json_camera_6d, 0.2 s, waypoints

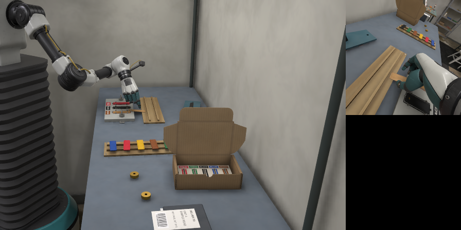R -172 -54 1743, 26 88 39, 24 34 -91, 22, tips 15 21 124, 16 72 126, 6 44 75, -10 40 66, -22 39 60. Base. Camera 652, 3 -93 -37
{"arm": {"position": [-0.172, -0.054, 1.743], "rotation": [0.936, -0.330, 0.126, 0.241, 0.335, -0.911], "gripper": 0.022, "thumb": [0.015, 0.021, 0.124], "index": [0.016, 0.072, 0.126], "middle": [0.006, 0.044, 0.075], "ring": [-0.010, 0.040, 0.066], "little": [-0.022, 0.039, 0.060]}, "base": [0.000, 0.000, 0.000]}

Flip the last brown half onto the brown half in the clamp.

{"arm": {"position": [-0.167, -0.051, 1.747], "rotation": [0.945, -0.291, 0.148, 0.245, 0.334, -0.910], "gripper": 0.023, "thumb": [0.015, 0.020, 0.124], "index": [0.015, 0.073, 0.126], "middle": [0.006, 0.044, 0.074], "ring": [-0.010, 0.041, 0.066], "little": [-0.021, 0.040, 0.059]}, "base": [0.000, 0.000, 0.000]}
